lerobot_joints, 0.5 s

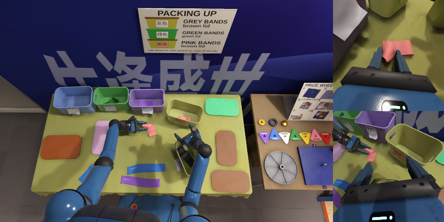R joints 6 5 112 37 -80 137, 573 -132 963, 57 54 -61, 69 -73 0, 94. L joints 11 29 39 61 -70 76, 622 131 768, 30 -78 -55, -94 -35 0, 35. Torso joints 682. Base. Camera 166 -104 2247, 37 7 -93, 18 -98 0
{"right_j1.pos": 5.9, "right_j2.pos": 5.0, "right_j3.pos": 112.0, "right_j4.pos": 37.5, "right_j5.pos": -79.7, "right_j6.pos": 136.7, "right_grip.pos": 100, "left_j1.pos": 10.7, "left_j2.pos": 28.7, "left_j3.pos": 38.8, "left_j4.pos": 61.3, "left_j5.pos": -69.9, "left_j6.pos": 75.7, "left_grip.pos": 38, "t1.pos": 682.2, "forward.pos": 0.0, "left.pos": 0.0, "turn_left.pos": 0.0}

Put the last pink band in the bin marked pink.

{"right_j1.pos": 5.9, "right_j2.pos": 5.1, "right_j3.pos": 112.0, "right_j4.pos": 37.4, "right_j5.pos": -79.7, "right_j6.pos": 136.8, "right_grip.pos": 100, "left_j1.pos": 10.6, "left_j2.pos": 28.4, "left_j3.pos": 39.2, "left_j4.pos": 61.0, "left_j5.pos": -69.5, "left_j6.pos": 76.2, "left_grip.pos": 10, "t1.pos": 681.9, "forward.pos": 0.2, "left.pos": 0.1, "turn_left.pos": 0.0}
